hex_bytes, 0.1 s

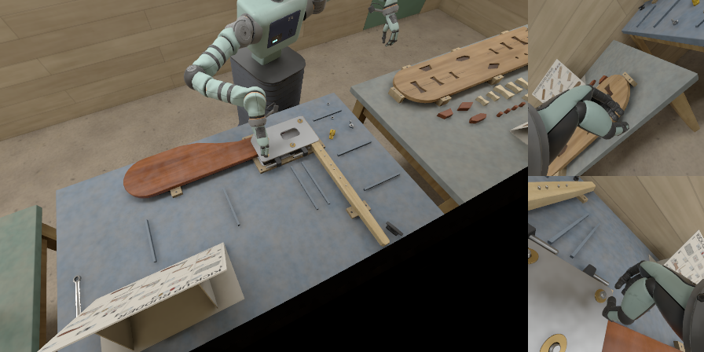R -18 774 580, 0 100 0, 17 0 -99, 9, tips 14 24 91, 14 55 92, 6 36 62. L 572 694 1165, 0 100 0, -46 1 89, 12, tips 13 -27 104, 18 -52 105, 3 -52 105. Base. Camera 845, -2 85 52, 100 3 0

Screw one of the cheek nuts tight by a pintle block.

7FD8048448087F983CE36800800800800800800800800800800800800800800800D69800800800800800800800800800800800800
